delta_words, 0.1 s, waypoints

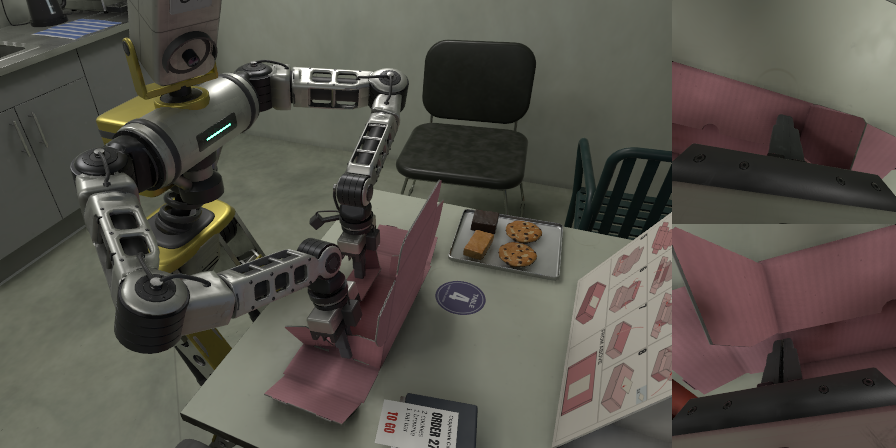R -22 743 650, 18 98 -8, 42 0 91, 2. L 10 741 867, 2 100 -1, 36 0 93, 0. Base. Camera 1521, -3 58 82, 100 6 0

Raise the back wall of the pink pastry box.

R left 3 down 14 away 1 tipnear 1 tipright 3 close 2 L left 3 down 7 away 1 tipleft 1 open 1 B501500500
